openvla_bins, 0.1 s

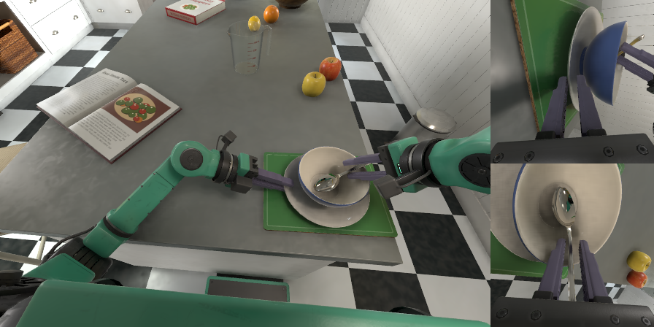R 236 12 448, -21 8 97, -33 -94 0, 20. L 94 50 478, 88 27 38, 47 -53 -71, 13. Camera 453, 0 -57 -82

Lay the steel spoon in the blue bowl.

129 126 120 128 127 129 82 122 127 126 128 128 128 62
